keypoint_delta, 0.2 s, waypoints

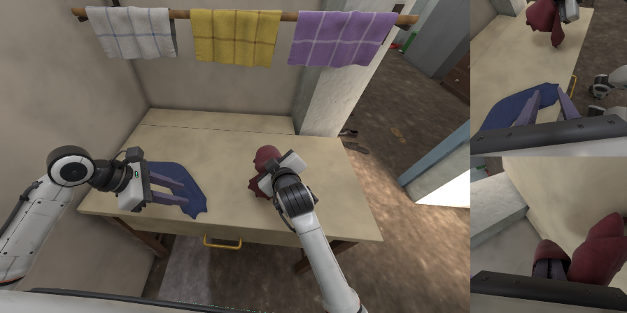R 120 450 404, -1 45 89, -69 64 -34, 5. L -159 461 258, 52 82 23, 41 0 -91, 44. Base. Head 6 49. Camera 1339, 0 75 66, 100 0 0

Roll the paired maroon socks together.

R471529500495505499501499501 L501500500499500501499499501 B500500500
